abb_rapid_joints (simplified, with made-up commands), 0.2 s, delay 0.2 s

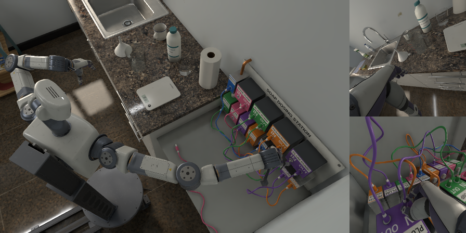R joints -49 98 54 35 104 -63 -144, 421 -903 228, 40 -79 -47, 35 60 -72, 3, tips 18 35 124, 16 60 126, 7 45 63, -11 43 56, -22 42 51. L joints 93 60 -60 140 79 -102 75, 402 199 271, 0 0 -100, -100 0 0, 96, tips 15 12 123, 21 -106 124, 4 -106 125, -13 -107 122, -28 -104 102. Torso joints 633. Base. Camera -152 -688 1375, 42 26 -87, 47 -88 -4
T_ROB_R: MoveAbsJ [-49.2,97.8,54.0,35.3,103.5,-63.4,-143.9], v10, fine, tool0;
T_ROB_R: g_MoveTo 2.6;
T_ROB_R: Set_thumb [18.0,35.0,124.5];
T_ROB_R: Set_index [16.4,60.3,126.0];
T_ROB_R: Set_middle [6.6,44.8,62.8];
T_ROB_R: Set_ring [-10.5,43.2,55.7];
T_ROB_R: Set_little [-22.0,42.0,50.9];
T_ROB_L: MoveAbsJ [93.0,59.8,-59.8,140.0,79.3,-102.4,74.7], v10, fine, tool0;
T_ROB_L: g_MoveTo 96.0;
T_ROB_L: Set_thumb [15.1,12.0,123.1];
T_ROB_L: Set_index [21.1,-105.7,124.2];
T_ROB_L: Set_middle [4.0,-106.2,125.3];
T_ROB_L: Set_ring [-12.5,-106.9,121.5];
T_ROB_L: Set_little [-28.1,-104.4,102.2];
Set_torso [633.2];
Set_base [0.0,0.0,0.0];

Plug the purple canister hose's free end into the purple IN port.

T_ROB_R: MoveAbsJ [-52.9,100.1,53.8,31.3,108.2,-62.7,-146.3], v80, fine, tool0;
T_ROB_R: g_MoveTo 0.0;
T_ROB_R: Set_thumb [17.2,53.7,117.4];
T_ROB_R: Set_index [19.4,39.4,118.0];
T_ROB_R: Set_middle [6.6,44.9,62.9];
T_ROB_R: Set_ring [-10.2,42.8,55.7];
T_ROB_R: Set_little [-21.5,41.6,50.4];
T_ROB_L: MoveAbsJ [93.0,59.5,-60.0,139.9,79.2,-102.6,74.8], v10, fine, tool0;
Set_base [-0.1,0.0,0.0];
